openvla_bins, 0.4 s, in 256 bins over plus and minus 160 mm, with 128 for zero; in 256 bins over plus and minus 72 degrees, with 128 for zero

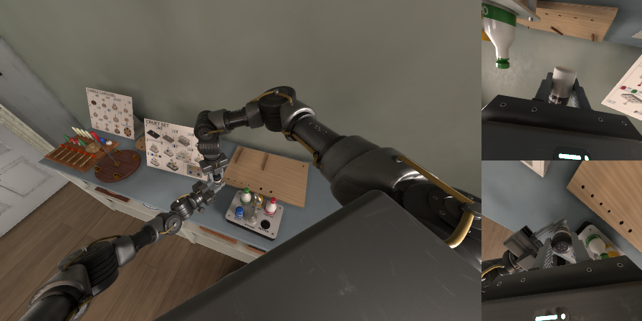R -111 76 750, 0 65 76, 88 -37 31, 36. L -103 102 792, 67 -47 57, -73 -52 44, 34. Base. Camera 814, 0 -65 -76

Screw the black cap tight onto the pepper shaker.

128 128 129 128 183 192 0 128 128 128 128 128 128 0 128 128 128
